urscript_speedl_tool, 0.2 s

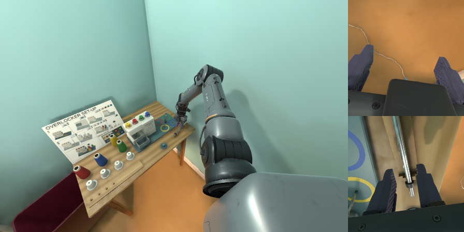R 43 739 642, -10 99 -14, 80 0 -60, 32. L -302 793 -54, 0 100 0, 7 0 100, 94. Base. Head -86 44. Camera 803, 0 69 72, 100 0 0

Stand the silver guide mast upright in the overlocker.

speedl(in_tool([0.010, 0.000, 0.056, 0.01, 0.00, 0.05]), a=5) # right
rq_move(168) # right
speedl(in_tool([0.000, 0.000, 0.000, 0.00, 0.00, 0.00]), a=5) # left
rq_move(0) # left
set_base([0.000, 0.000, 0.00])
set_head([0.00, 0.00])
